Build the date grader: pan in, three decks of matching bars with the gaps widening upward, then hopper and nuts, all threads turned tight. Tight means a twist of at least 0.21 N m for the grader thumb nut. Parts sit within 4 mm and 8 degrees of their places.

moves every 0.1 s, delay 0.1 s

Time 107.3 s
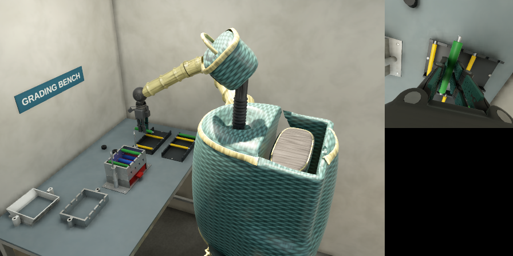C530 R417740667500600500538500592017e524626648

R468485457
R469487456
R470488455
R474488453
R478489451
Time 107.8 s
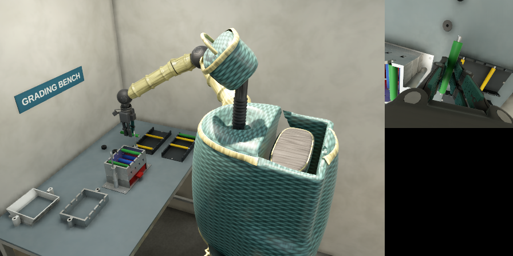C530 R400733644500600500538500592017e509620642

R485491448
R493493446
R501494446
R507495446
R511497447
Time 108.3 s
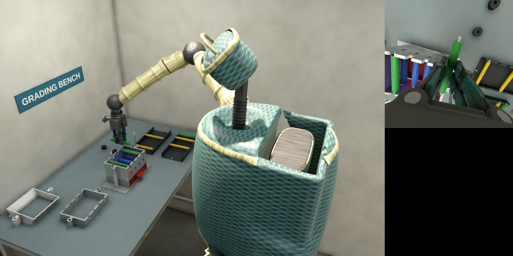C530 R395729616499600500538500592017e500612635

R514499448
R515501454
R515502461
R512505472
R507506482
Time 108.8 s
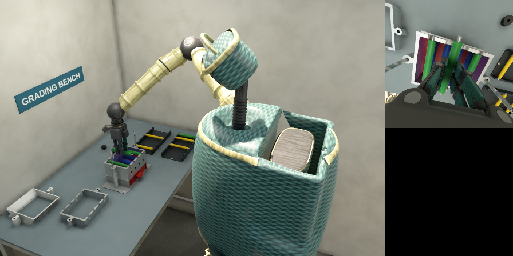C530 R402730591499600500538500593017e496605629

R503504491
hold
hold
hold
R500500500
